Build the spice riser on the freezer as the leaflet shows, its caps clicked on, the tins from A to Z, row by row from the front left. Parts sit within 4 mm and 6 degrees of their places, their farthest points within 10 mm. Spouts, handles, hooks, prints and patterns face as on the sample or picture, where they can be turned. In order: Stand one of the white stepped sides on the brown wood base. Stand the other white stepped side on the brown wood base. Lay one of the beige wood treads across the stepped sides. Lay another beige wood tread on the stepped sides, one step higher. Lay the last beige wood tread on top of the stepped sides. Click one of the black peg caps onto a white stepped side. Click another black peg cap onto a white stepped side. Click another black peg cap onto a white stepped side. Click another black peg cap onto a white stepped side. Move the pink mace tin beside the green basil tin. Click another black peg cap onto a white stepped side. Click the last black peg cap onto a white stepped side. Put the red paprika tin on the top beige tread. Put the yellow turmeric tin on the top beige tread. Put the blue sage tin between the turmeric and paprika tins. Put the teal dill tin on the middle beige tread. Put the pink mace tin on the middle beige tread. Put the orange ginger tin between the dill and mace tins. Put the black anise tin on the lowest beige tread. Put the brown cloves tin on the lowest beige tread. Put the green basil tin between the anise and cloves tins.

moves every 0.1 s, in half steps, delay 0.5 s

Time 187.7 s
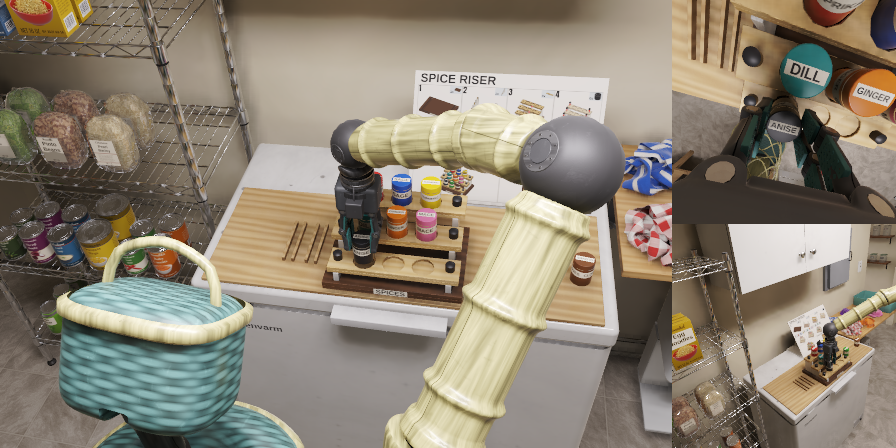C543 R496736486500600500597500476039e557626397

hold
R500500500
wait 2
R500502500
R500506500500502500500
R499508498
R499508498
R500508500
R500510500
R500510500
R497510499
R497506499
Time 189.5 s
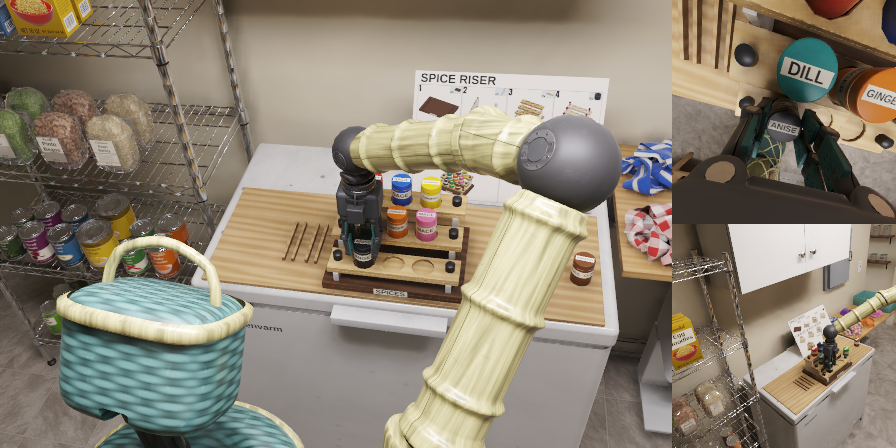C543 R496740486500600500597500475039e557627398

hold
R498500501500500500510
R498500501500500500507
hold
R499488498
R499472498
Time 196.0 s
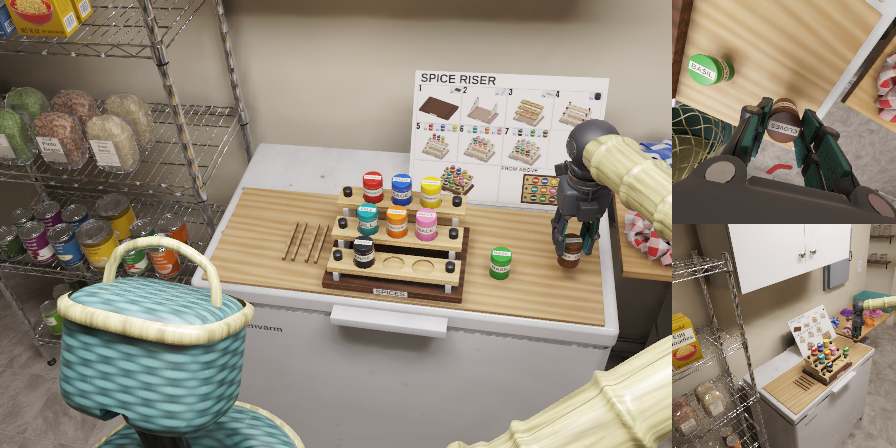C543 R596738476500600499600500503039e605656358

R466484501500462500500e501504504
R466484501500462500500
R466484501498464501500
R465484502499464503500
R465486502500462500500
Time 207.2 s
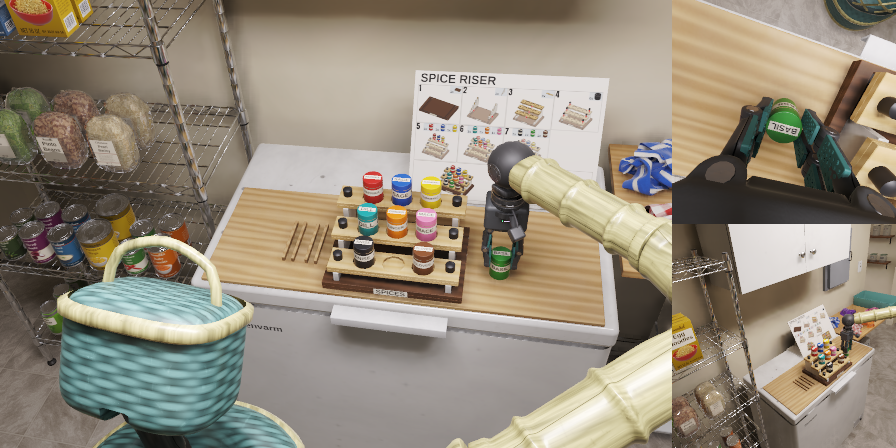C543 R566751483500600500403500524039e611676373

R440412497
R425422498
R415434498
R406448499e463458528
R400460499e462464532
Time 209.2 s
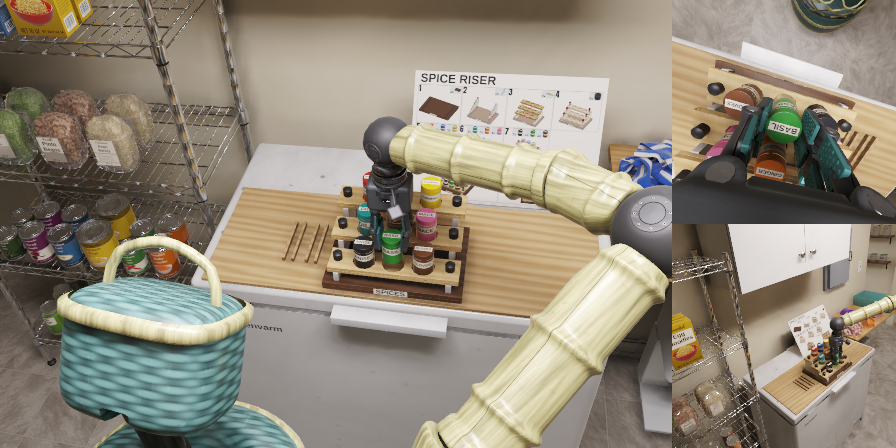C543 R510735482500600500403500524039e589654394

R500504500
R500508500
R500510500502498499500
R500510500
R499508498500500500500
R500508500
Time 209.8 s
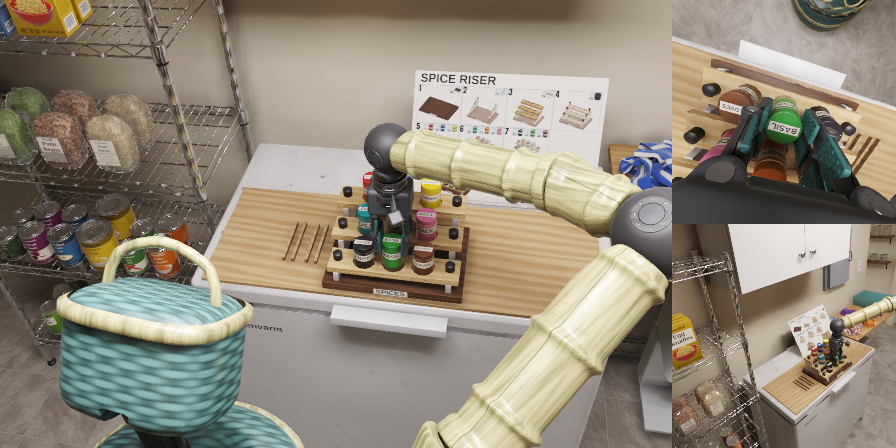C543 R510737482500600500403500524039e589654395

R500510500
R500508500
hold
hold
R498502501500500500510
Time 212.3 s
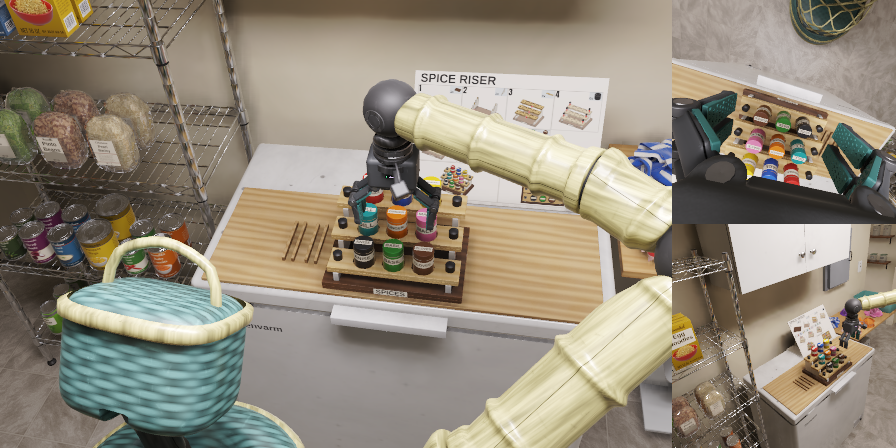C543 R511697458500600502403500524112e594644370

hold
hold
hold
hold
hold
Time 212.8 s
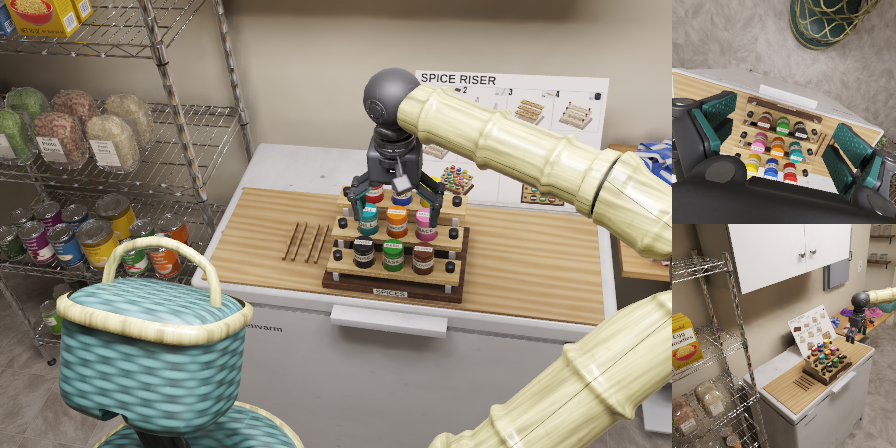C543 R511692454500600501403500524112e594643367

hold
hold
hold
hold
hold
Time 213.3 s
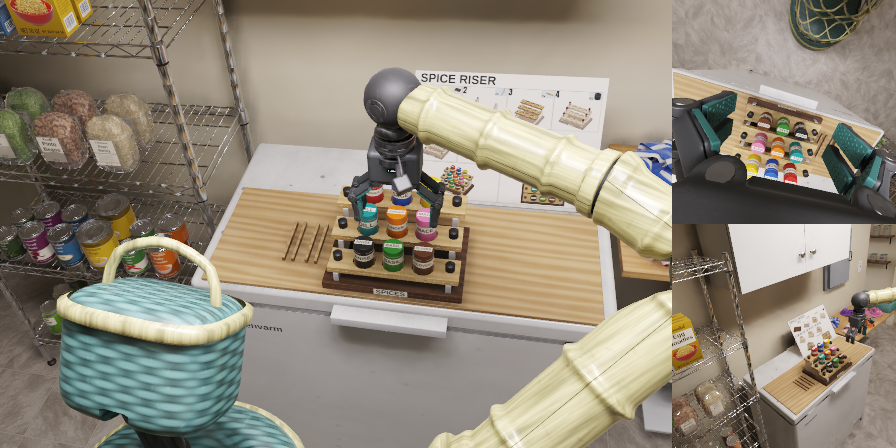C543 R511692454500600501403500524112e594643367

hold
hold
hold
hold
hold
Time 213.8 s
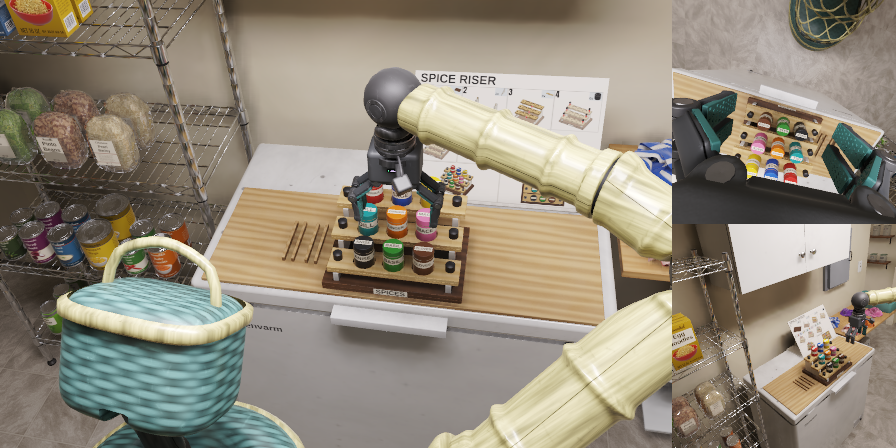C543 R511692454500600501403500524112e594643367

done
